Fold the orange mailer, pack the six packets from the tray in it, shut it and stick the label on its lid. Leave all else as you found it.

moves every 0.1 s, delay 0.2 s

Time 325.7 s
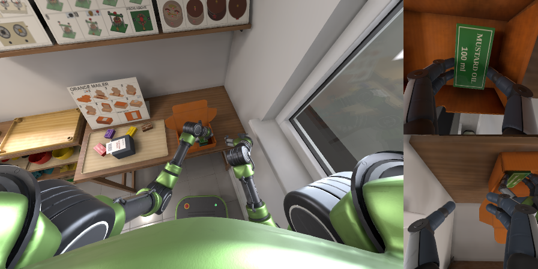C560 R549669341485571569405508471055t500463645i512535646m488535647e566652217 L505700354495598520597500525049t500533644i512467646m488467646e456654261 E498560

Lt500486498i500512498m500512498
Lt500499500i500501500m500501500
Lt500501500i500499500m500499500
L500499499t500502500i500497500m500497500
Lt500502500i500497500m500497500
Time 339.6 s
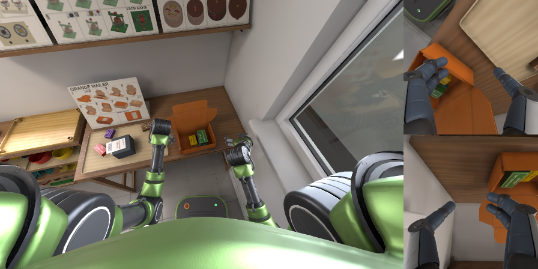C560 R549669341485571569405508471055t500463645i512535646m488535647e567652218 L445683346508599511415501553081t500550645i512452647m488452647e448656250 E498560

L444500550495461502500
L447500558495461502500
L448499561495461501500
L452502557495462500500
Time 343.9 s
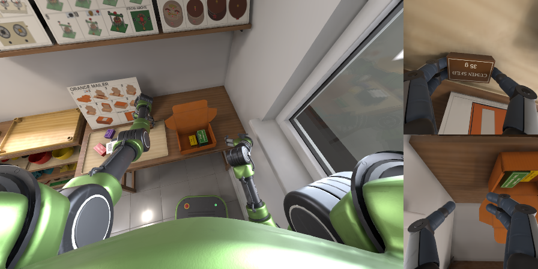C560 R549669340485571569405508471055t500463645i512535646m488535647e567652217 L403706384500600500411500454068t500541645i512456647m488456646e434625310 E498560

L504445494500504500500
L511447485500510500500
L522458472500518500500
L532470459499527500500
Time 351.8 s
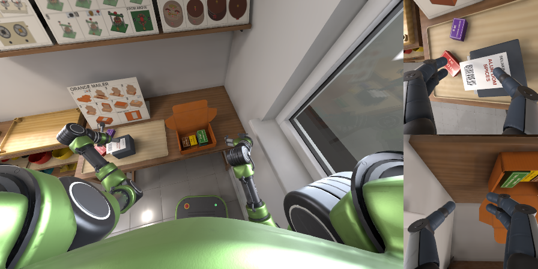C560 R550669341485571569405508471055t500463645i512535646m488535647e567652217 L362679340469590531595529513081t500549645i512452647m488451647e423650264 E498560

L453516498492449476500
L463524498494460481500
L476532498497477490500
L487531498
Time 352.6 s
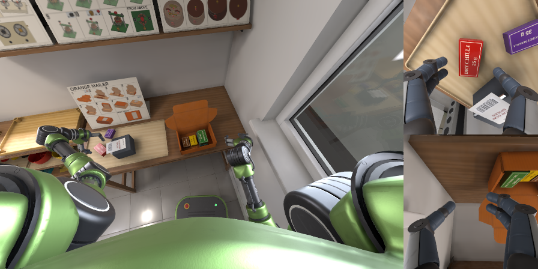C560 R550669341485571569405508471055t500463645i512535646m488535647e567652217 L337693339501600500559500581081t500549645i512452647m488451647e397634276 E498560

L501499499
L502506499t500495500i500505500m500505500
L503517498500499500500
L503526498t500495500i500505500m500505500
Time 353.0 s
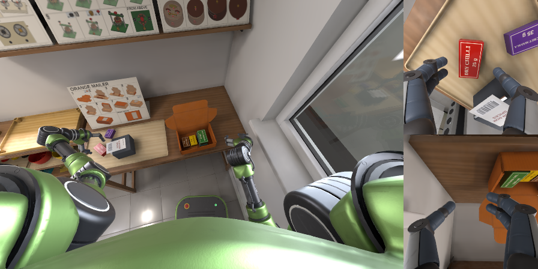C560 R550669341485571569405508471055t500463645i512535646m488535647e567652217 L336694339500600500559500581081t500549645i512452647m488451647e397634276 E498560

L502526498t500497500i500502500m500502500
L501520499t500490500i500507500m500507500
Lt500497500i500502500m500503500
Lt500501500m500501500
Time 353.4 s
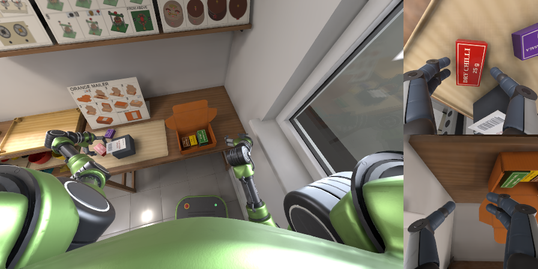C560 R550669341485571569405508471055t500463645i512535646m488535647e567652217 L337703339501600499558500581070t500544645i512457647m488456647e397633276 E498560

L501499499
hold
Li500499500
Lt500491500i500508500m500509500
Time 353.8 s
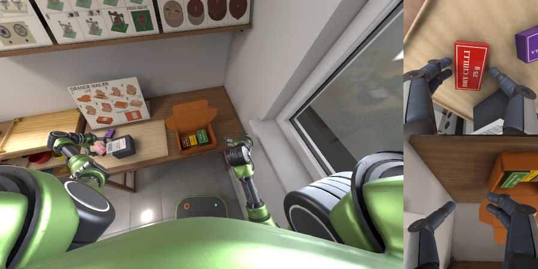C560 R550669341485571569405508471055t500463645i512535646m488535647e567652217 L337704339500600499558500581067t500543645i512459647m488458647e397633276 E498560

Lt500488500i500512500m500512500
L501500499t500488500i500512500m500512500
Lt500497500i500502500m500502500
L501499499t500489497i500508498m500508498
Lt500478493i500516496m500516496
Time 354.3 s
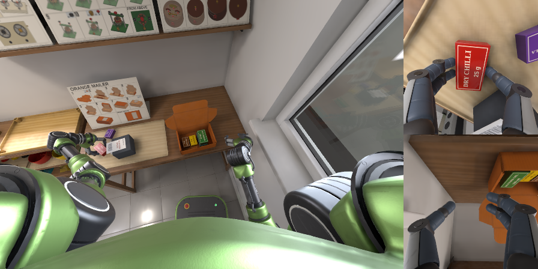C560 R550669341485571569405508471055t500463645i512535646m488535647e567652217 L337705339500600500558500581048t500533646i512468647m488468647e397633276 E498560

Lt500472490i500522494m500522494
Lt500474491
Lt500474491i500524494m500523494
L501499499
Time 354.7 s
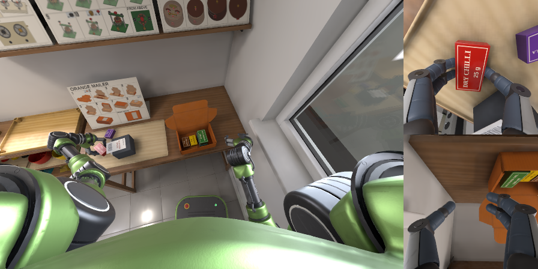C560 R550669341485571569405508471055t500463645i512535646m488535647e567652217 L337705339500600500558500581043t500529644i512469646m488469646e397633276 E498560

hold
L501500499
L501493499
L501481499
L500463500
L501447499
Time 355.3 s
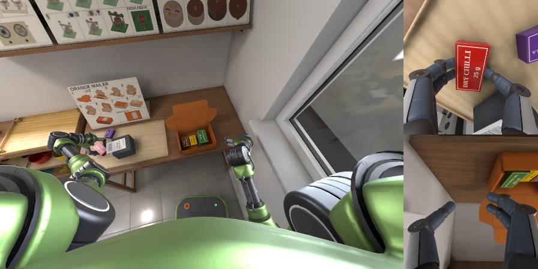C560 R550669341485571569405508471055t500463645i512535646m488535647e567652217 L337704339500600499558500581043t500529644i512469646m488469646e397633276 E498560

L510444499500501500500
L526452500500503500500
L544466501500505500500
L559477502500507500500
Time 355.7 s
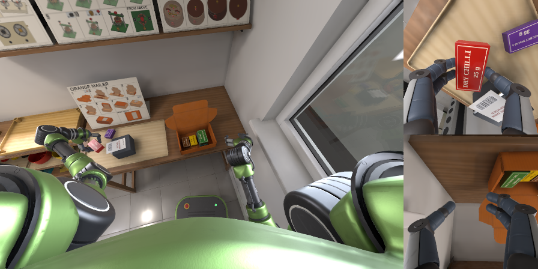C560 R550669341485571569405508471055t500463645i512535646m488535647e567652217 L338689339500600500558500581043t500529644i512469646m488469646e398635275 E498560

L568485502500509500500
L572488502500510499500
L573490502499510499500
L574494502499510499500
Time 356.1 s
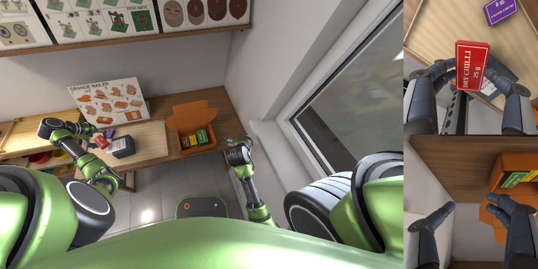C560 R550669341485571569405508471055t500463645i512535646m488535647e567652217 L356679340499600500565500576043t500529644i512469646m488469646e410643272 E498560

L574497502500510499500
L574498502500510499500
L573498502500509499500
L573498502500509499500
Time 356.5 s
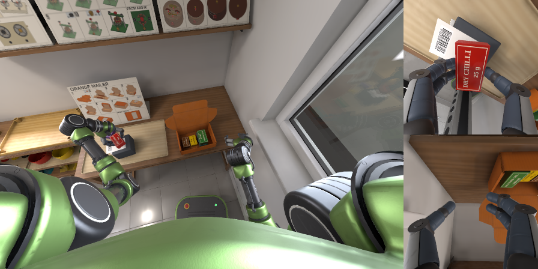C560 R550669341485571569405508471055t500463645i512535646m488535647e567652217 L382676341499600500574501568043t500529644i512469647m488469646e423649268 E498560

L573499502500510499500
L573499502500510499500
L572500503500510499500
L571501504500509499500
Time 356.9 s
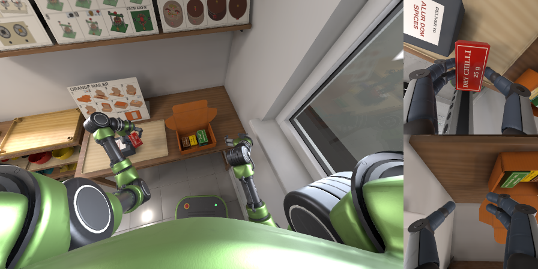C560 R549669341485571569405508471055t500463645i512535646m488535647e567652217 L408676342499600500581500559043t500529644i512469647m488469646e435653263 E498560

L571502506500509499500
L572502509500510499500
L572503512500510499500
L572505514500510499500
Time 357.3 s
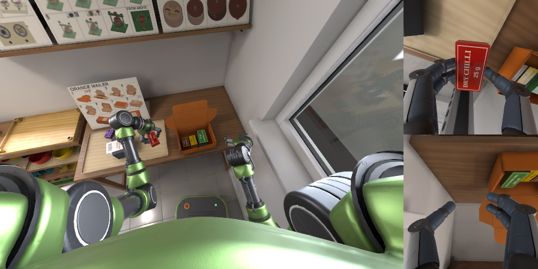C560 R549669341485571569405508471055t500463645i512535646m488535647e567652217 L434676343499600500587501548043t500529644i512469647m488469646e442655259 E498560

L571506515501509499500
L570508516501509499500
L569510516501509499500
L569511516500510499500
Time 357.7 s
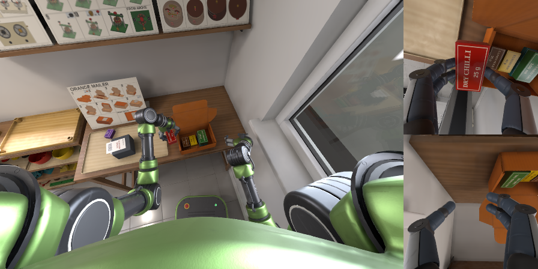C560 R549669341485571569405508471055t500463645i512535646m488535647e567652217 L460678348499600499593501537043t500529644i512469647m488469646e447654262 E498560

L557509513500508499500
L534505508t500475492i500523493m500523493
hold
hold
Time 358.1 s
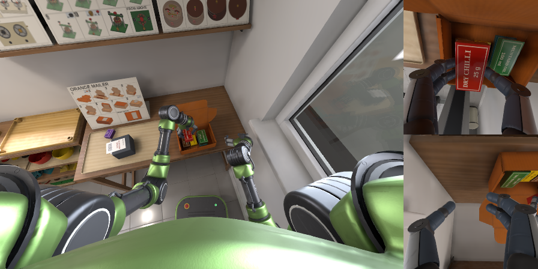C560 R549669341485571569405508471055t500463645i512535646m488535647e566652217 L484681353499600499596501526043t500529644i512469647m488469646e452652269 E498560

L499499499501500499500
hold
L499508499
L500523500
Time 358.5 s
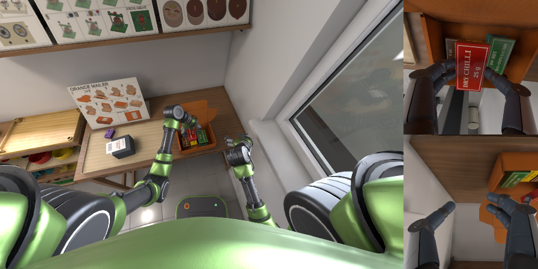C560 R549669341485571569405508471055t500463645i512535646m488535647e567652217 L487682354500600500597500525043t500529644i512469646m488469646e453652269 E498560

L500535499
L500537499
L499532499
L499524499
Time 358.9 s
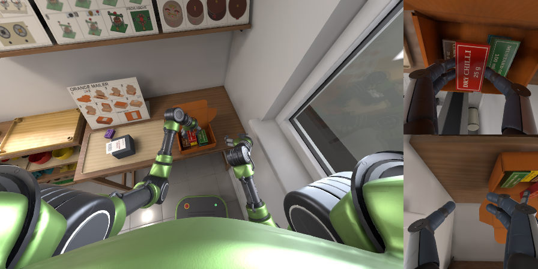C560 R549669341485571569405508471055t500463645i512535646m488535647e566652217 L487689354500600500597500525043t500529644i512469646m488469646e453652268 E498560

L499515499
hold
hold
hold
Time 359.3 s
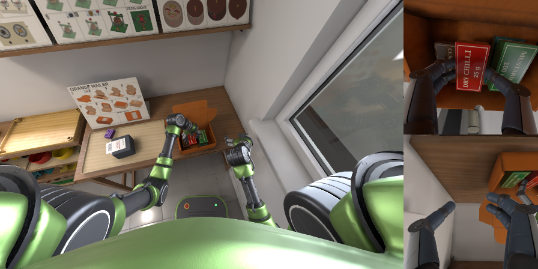C560 R549669341485571569405508471055t500463645i512535646m488535647e567652217 L487699354500600500597500525043t500529644i512469646m488469646e452653266 E498560

Lt500487497i500512497m500512497
L500499499t500499500i500501500m500501500
Lt500501500i500499500m500499500
Lt500502500i500497500m500497500
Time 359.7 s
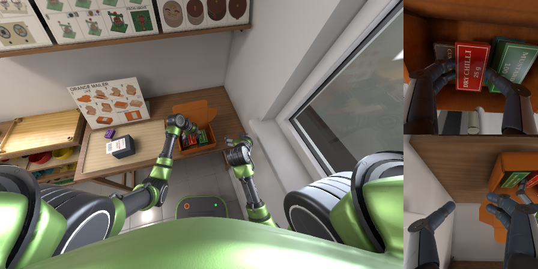C560 R549669341485571569405508471055t500463645i512535646m488535647e566652217 L487699354500600500597500525044t500530645i512469646m488469646e452653266 E498560

Lt500503500i500497500m500497500
Li500497500m500497500
hold
Lt500502500m500499500
L500495499
L500487499
L499473499
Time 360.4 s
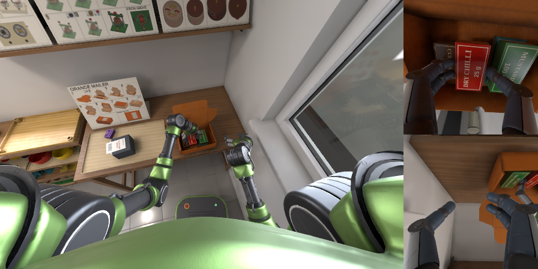C560 R549669341485571569405508471055t500463645i512535646m488535647e566652217 L487699354500600500597500525052t500534645i512465646m488465646e452653266 E498560

L496458499t500501500
L483452495500497500500m500499500
L462456491500491500500
L444465486499486501500t500501501
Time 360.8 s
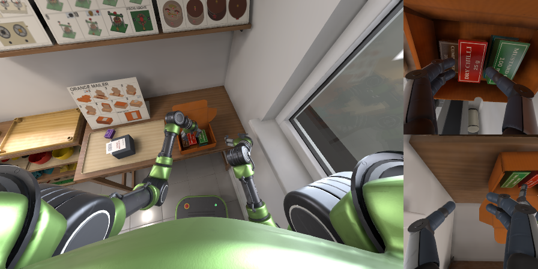C560 R549669341485571569405508471055t500463645i512535646m488535647e566652217 L486691354500600500597500525054t500535645i512465646m488465646e452653267 E498560

L433471483499484501500
L428477481499483500500
L425482481500483500500
L425487484500483501500
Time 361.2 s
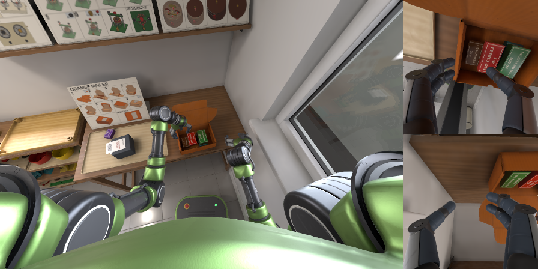C560 R549669341485571569405508471055t500463645i512535646m488535647e566652217 L469677350500600500592500539055t500537645i512465646m488464646e448654264 E498560

L426490488500483501500
L425493496499482501500
L423496505499482501500
L422498513499482501500
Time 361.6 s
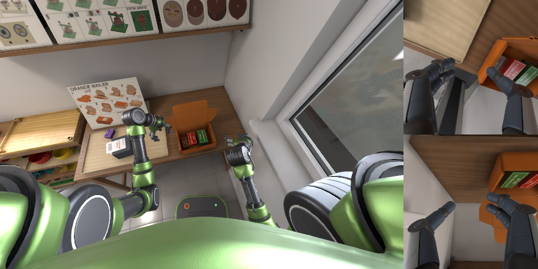C560 R549669341485571569405508471055t500463645i512535646m488535647e567652217 L443671345501600501582499557055t500537646i512465646m488464646e443655260 E498560

L423499518500482501500
L423500520500482501500
L423501520500482501500
L423502520500482501500
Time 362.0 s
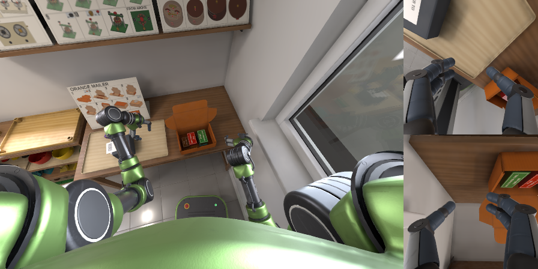C560 R549669341485571569405508471055t500463645i512535646m488535647e567652217 L415670349501600500567500574055t500537646i512465646m488464646e436652266 E498560

L424503520501482501500
L424505521501482501500
L425509520501482501500
L426514520500483502500
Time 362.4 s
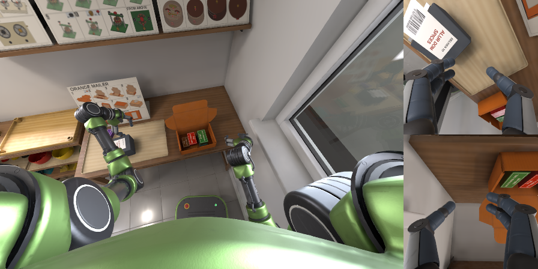C560 R550669341485571569405508471055t500463645i512535646m488535647e567652217 L388671356501600499549500587055t500537646i512465646m488464646e424647275 E498560

L427519519500483502500
L431525519501483501500
L437530517501483501500
L451535513501487501500
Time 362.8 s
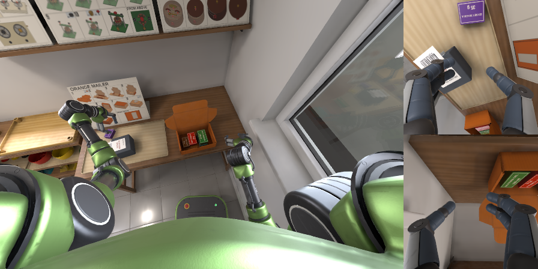C560 R550669341485571569405508471055t500463645i512535646m488535647e567652217 L361676364501600499529501596055t500537646i512465646m488464646e411638283 E498560

L469539508
L485534503501497502500
L495521500
L499508499
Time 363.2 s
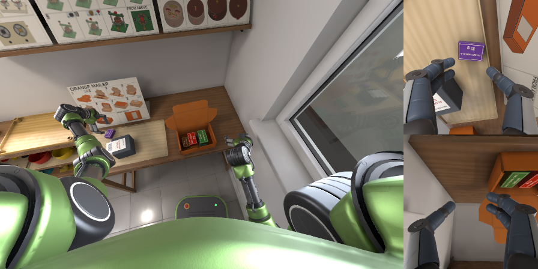C560 R550669340485571569405508471055t500463645i512535646m488535647e567652217 L342688369502600499513501599055t500537646i512465646m488464646e400627290 E498560

hold
hold
hold
hold
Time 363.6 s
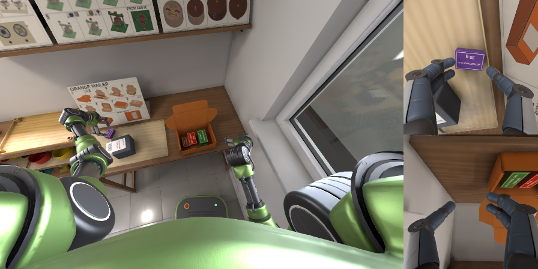C560 R550669340485571569405508471055t500463645i512535646m488535647e567652217 L340693369500600500512500599055t500537646i512465646m488464646e398625291 E498560

hold
L502498500
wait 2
L501499499
hold
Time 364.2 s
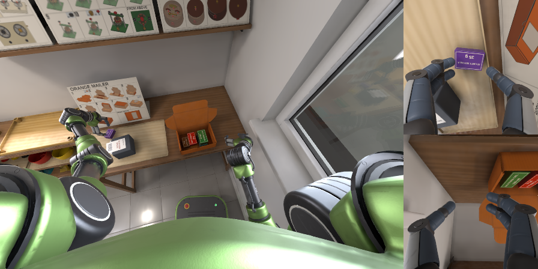C560 R550669340485571569405508471055t500463645i512535646m488535647e567652217 L340693369500600500512500599055t500537646i512465646m488464646e399626291 E498560

hold
L502509499500501500500t500504500i500496500m500496500
L503520498t500513500i500487500m500488500
L503527498500501500500t500513500i500487500m500487500
L502526499i500490500
L501517499m500495500
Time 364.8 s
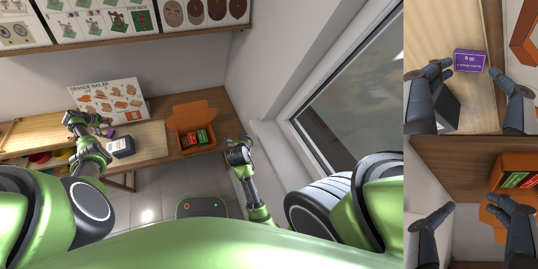C560 R550669341485571569405508471055t500463645i512535646m488535647e567652217 L341698369500600500513500599069t500544646i512458647m488458646e398625291 E498560

hold
hold
hold
hold
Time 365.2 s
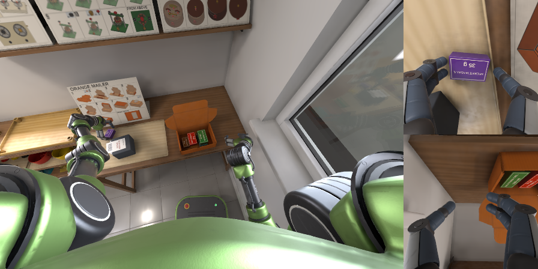C560 R550669340485571569405508471055t500463645i512535646m488535647e567652217 L341704369500600500513500599082t500550646i512451647m488451646e397622293 E498560

hold
hold
L501498498
hold
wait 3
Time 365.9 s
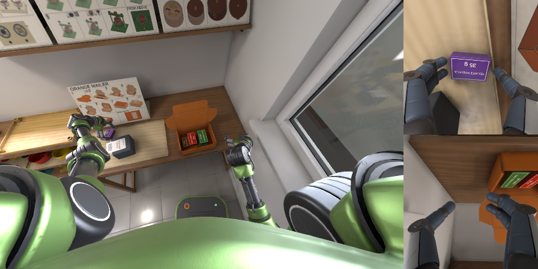C560 R550669340485571569405508471055t500463645i512535646m488535647e567652217 L341704369500600500513500599082t500550646i512451647m488451646e397623293 E498560

L501499499t500492500i500508500m500509500
Lt500488500i500512500m500512500
L501499499t500489500i500512500m500512500
L501499499t500499500i500501500m500501500
Lt500492499i500506500m500506500
Lt500480496i500514498m500514498
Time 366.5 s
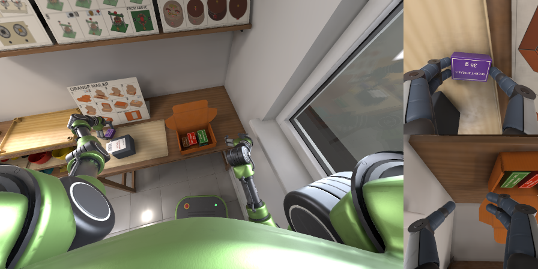C560 R550669340485571569405508471055t500463645i512535646m488535647e567652217 L341704369500600500513500599063t500541646i512460647m488460646e397623292 E498560

Lt500470492i500523496m500523496
Lt500473492i500522495
Lt500472492i500525494m500526494
L501499499t500474493i500525495m500525495
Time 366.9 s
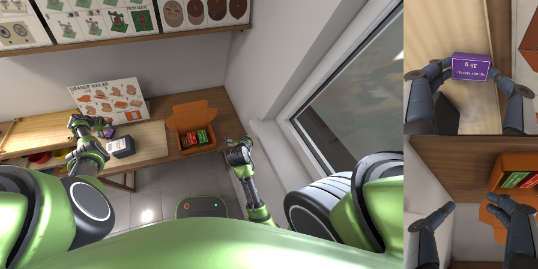C560 R550669340485571569405508471055t500463645i512535646m488535647e567652217 L341704369500600500513500599058t500537645i512461647m488461646e397622293 E498560

L501500499i500524495
Lt500475494m500524495
L501494499t500476494i500523495m500523495
L501483499
L504476499m500523496
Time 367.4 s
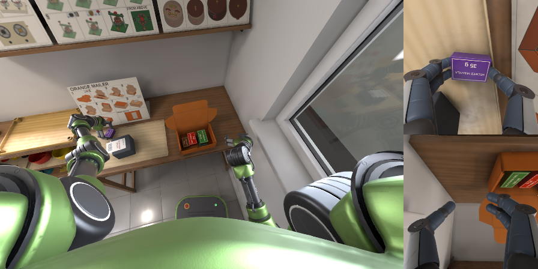C560 R550669341485571569405508471055t500463645i512535646m488535647e567652217 L341704369500600500513500599058t500537644i512462647m488462646e396622293 E498560

L508476498i500522496
L510475497
L507465498
L509457498500506503500
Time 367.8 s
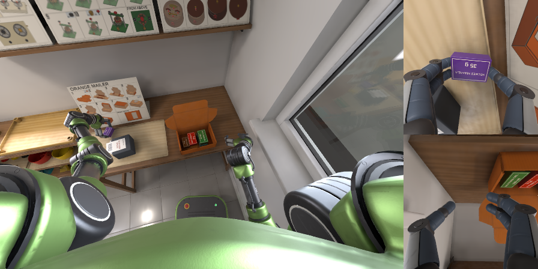C560 R550669340485571569405508471055t500463645i512535646m488535647e567652217 L342698369500600500513500599058t500537644i512462647m488462646e399626290 E498560

L517457495500515508500
L529466492499528515500t500477495m500522496
L540478488499540522500
L547486486499549527500
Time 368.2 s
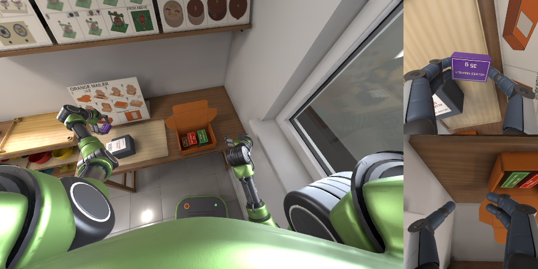C560 R550669340485571569405508471055t500463645i512535646m488535647e567652217 L345685368496600501520500598058t500537644i512462647m488462647e404631288 E498560

L550490485500553528500
L550491485500554528500
L550492485499554528500
L549494484499554528500
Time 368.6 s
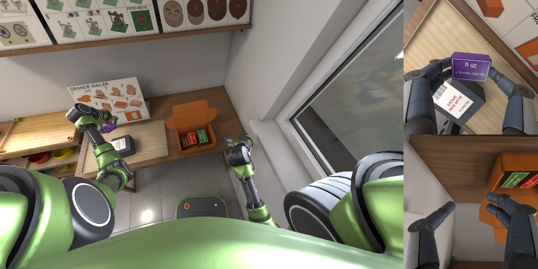C560 R550669340485571569405508471055t500463645i512535646m488535647e567652217 L359678364468594511566515573058t500537645i512462647m488462647e418643279 E498560

L548497484499555527500
L547499484499555526500
L546500485499555526500
L544500485499555526500
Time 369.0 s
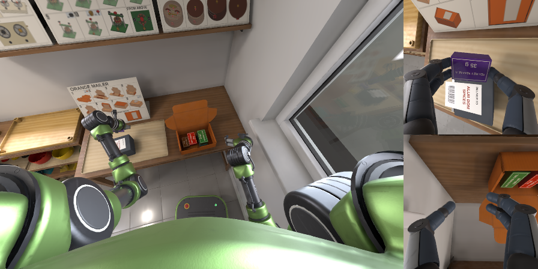C560 R550669341485571569405508471055t500463645i512535646m488535647e567652217 L376676359453579538588544518058t500537645i512462647m488462647e431652266 E498560

L544500485499555526500
L543500485499555526500
L543500486499555525500
L543500486499555525500
